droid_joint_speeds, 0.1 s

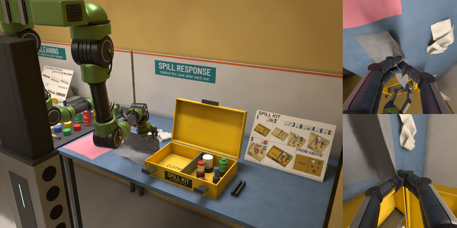R joints -16 2 94 -3 -87 16, 580 -114 957, 75 -1 -66, 66 0 75, 0, tips 0 -4 145, 12 3 148, -12 6 147. L joints 1 4 87 47 -47 150, 583 109 957, 14 -47 -87, 93 -24 28, 0, tips 0 4 145, 12 -3 148, -12 -1 147. Torso joints 798. Base. Camera -700 -1067 1736, 78 50 -38, 54 -84 -1

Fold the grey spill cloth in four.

[-0.03, -0.08, -0.07, 0.00, 0.15, 0.03, 1.00, 0.000, 0.000, 0.000, 0.000, 0.000, 0.000, 0.000, 0.000, 0.000, 0.00, -0.10, -0.09, 0.22, 0.24, -0.29, 1.00, 0.000, 0.000, 0.000, 0.000, 0.000, 0.000, 0.000, 0.000, 0.000, 0.000, 0.000, 0.000, 0.00]
